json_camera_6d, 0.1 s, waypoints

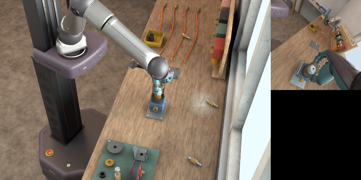R 97 -13 1478, -1 71 70, 30 -66 68, 44, tips 14 16 124, 24 74 125, 6 75 125, -9 40 61, -20 39 55. Base. Camera 1179, 1 -70 -71
{"arm": {"position": [0.097, -0.013, 1.478], "rotation": [-0.953, -0.221, 0.208, 0.304, -0.665, 0.682], "gripper": 0.044, "thumb": [0.014, 0.016, 0.124], "index": [0.024, 0.074, 0.125], "middle": [0.006, 0.075, 0.125], "ring": [-0.009, 0.040, 0.061], "little": [-0.020, 0.039, 0.055]}, "base": [0.000, 0.000, 0.000]}

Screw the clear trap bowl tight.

{"arm": {"position": [0.097, -0.014, 1.477], "rotation": [-0.207, -0.693, 0.691, 0.978, -0.140, 0.153], "gripper": 0.030, "thumb": [0.017, 0.042, 0.119], "index": [0.023, 0.063, 0.123], "middle": [0.006, 0.062, 0.121], "ring": [-0.009, 0.040, 0.058], "little": [-0.021, 0.040, 0.053]}, "base": [0.000, 0.001, 0.000]}
